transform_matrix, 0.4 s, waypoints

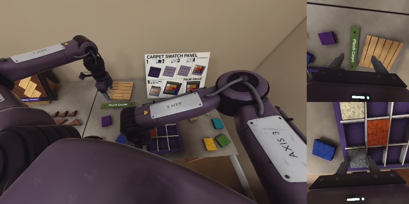R 218 140 862, 0 0 -100, 44 -90 0, 54. L 411 444 941, 0 0 -100, 90 44 0, 85. Base. Head 22 55. Camera 122 31 1435, 54 21 -82, 37 -93 0
right matrix: 0.900 0.436 0.004 0.218 0.436 -0.900 0.005 0.140 0.006 -0.002 -1.000 0.862; gripper: 0.054
left matrix: -0.437 0.899 0.004 0.411 0.899 0.437 0.000 0.444 -0.002 0.003 -1.000 0.941; gripper: 0.085
base: 0.000 0.000 0.000
head: 0.380 0.952

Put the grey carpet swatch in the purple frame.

right matrix: 0.900 0.436 0.005 0.219 0.436 -0.900 0.004 0.139 0.006 -0.001 -1.000 0.862; gripper: 0.069
